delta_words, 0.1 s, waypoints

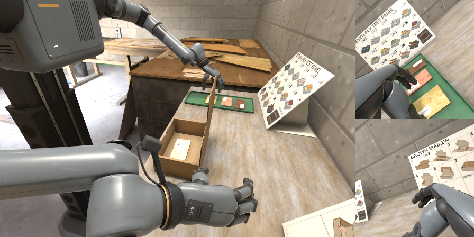R 98 300 234, 42 47 78, 88 0 -47, 70, tips 17 4 124, 28 90 125, 6 90 125, -16 90 121. L 195 376 912, 2 100 0, -95 2 32, 72, tips 17 -3 123, 28 -90 125, 6 -91 125, -13 -40 67. Base. Camera 454, 0 53 85, 100 0 0

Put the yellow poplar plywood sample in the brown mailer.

R down 1 close 1t500500500i500500500m500500500r500500500 L right 5 down 55 near 2 tipaway 0 close 1t500500500i500500500m500500500r500500500 B500500500
